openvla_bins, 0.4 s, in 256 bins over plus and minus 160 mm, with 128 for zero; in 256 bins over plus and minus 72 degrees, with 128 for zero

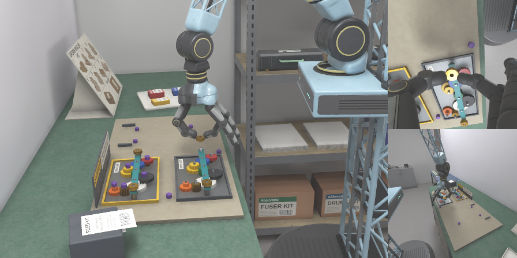R 21 23 1424, 7 93 37, 98 1 -20, 18, tips 0 -22 158, 30 106 171, 0 19 160, -30 106 171. Base. Camera 639, -3 -93 -37

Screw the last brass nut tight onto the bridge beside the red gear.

130 131 123 128 126 127 5 128 128 128 128 128 128 128 128 128 128 128 128 128 128 128
